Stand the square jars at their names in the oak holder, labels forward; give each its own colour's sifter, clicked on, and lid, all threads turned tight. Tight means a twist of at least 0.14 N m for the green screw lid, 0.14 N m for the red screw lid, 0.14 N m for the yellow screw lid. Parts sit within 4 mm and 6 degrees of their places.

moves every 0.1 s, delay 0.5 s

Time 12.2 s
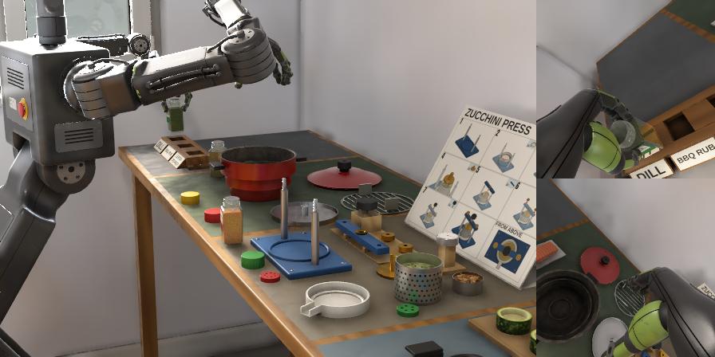C515 R495577745500600499584501554096t515488623i521606624m504606625r487607622l472604602e490551660 L427620887500600499408499460039t515482624i524428626m506427626r490457556l478458551e338571843

Lt502477495i499512497m499511497
Lt502478495
Lt502479495i499511497m500510497
Li499511498
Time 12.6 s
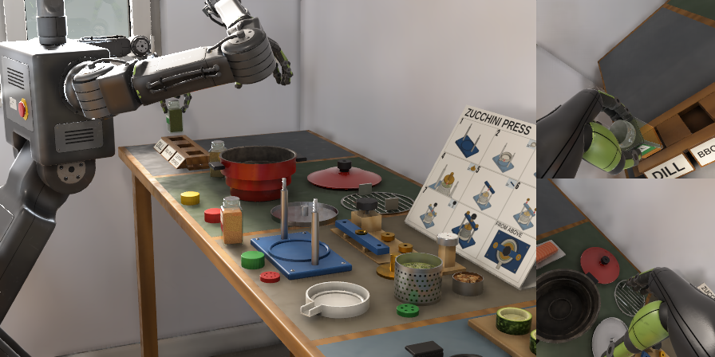C515 R495577745500600499584501554096t515488623i521606624m504606625r487607622l472604602e490551660 L426621894500600499407499463038t515481624i524428626m506428626r490457556l478458551e341571844

hold
L500498498t502477495
hold
hold
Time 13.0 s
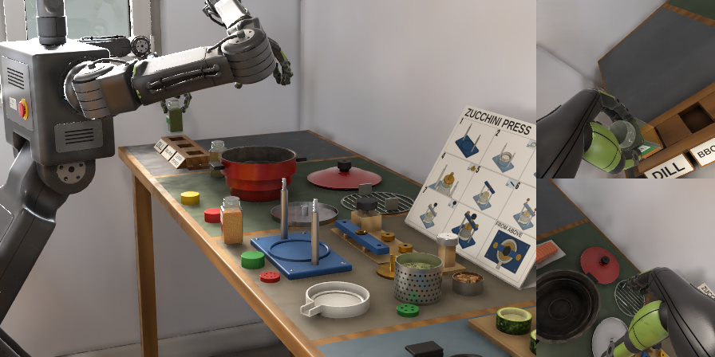C515 R495577745500600499584501554096t515488623i521606624m504606625r487607622l472604602e490551660 L426621894499600500407499463039t515481624i524428626m506428626r490457556l478458551e341571844

L501500499t501479495
L502503500500501499500
L502507501
L502510501
L501511500501500500500t502480496
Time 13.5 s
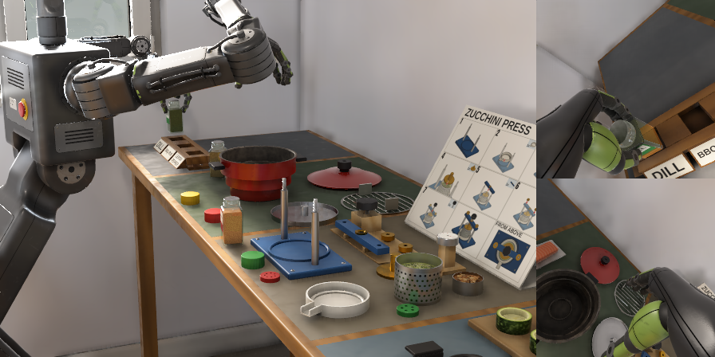C515 R495577745500600499584501554096t515488623i521606624m504606625r487607622l472604602e490551660 L426621894500600500407499463039t515481624i524428626m506428626r490457556l478458551e341571844

L500511499
L499511498
L499511498
L500509499
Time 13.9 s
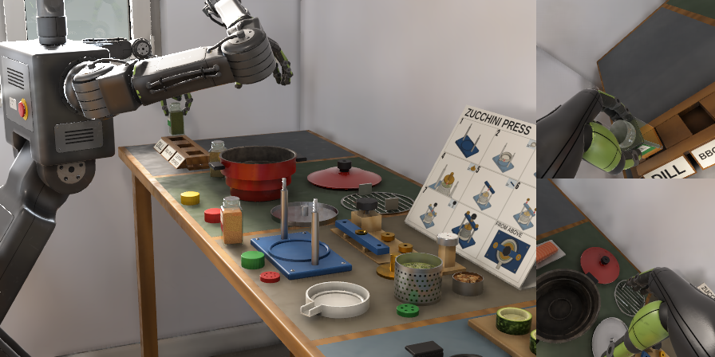C515 R495577745500600499584501554096t515488623i521606624m504606625r487607622l472604602e490551660 L427624894500600499407500464039t515481624i524428626m506428626r490457556l478458551e342572844

L500506499
L500502498i498510498m500509497
hold
Lt501480496
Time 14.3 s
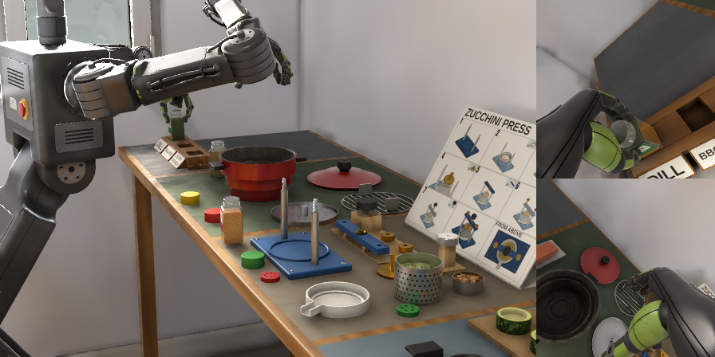C515 R495577745500600499584501554096t515488623i521606624m504606625r487607622l472604602e490551660 L427630894500600500407500464039t515481624i524428626m506428626r490457556l478458551e343574844

Lt501478495i499511497m500510497
Lt501483497i499509498m500508498
L499499499t500494499i500503499m500503499
L499497499t500501500i500499500m500499500
